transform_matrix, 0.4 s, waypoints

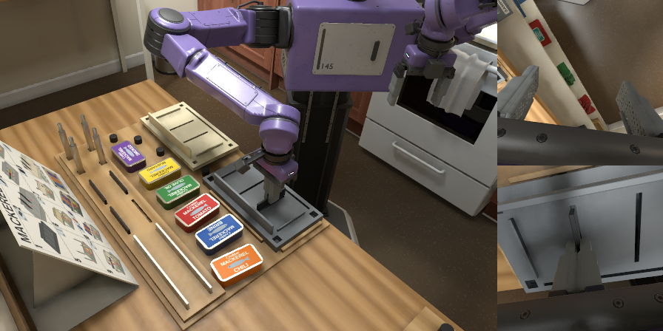R 461 -228 57, 0 0 -100, -79 -61 0, 4. L 345 97 258, 0 0 -100, 0 100 0, 94. Base. Camera 1132 -341 757, -74 6 -67, 4 100 4
right matrix: 0.614 -0.789 0.001 0.461 -0.789 -0.614 0.000 -0.228 0.001 -0.001 -1.000 0.057; gripper: 0.004
left matrix: -1.000 0.000 0.000 0.345 0.000 1.000 0.000 0.097 0.000 0.000 -1.000 0.258; gripper: 0.094
base: 0.000 0.000 0.000

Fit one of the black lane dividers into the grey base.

right matrix: 0.613 -0.790 0.001 0.462 -0.790 -0.613 0.001 -0.230 0.000 -0.001 -1.000 0.053; gripper: 0.000
base: 0.000 0.000 0.001
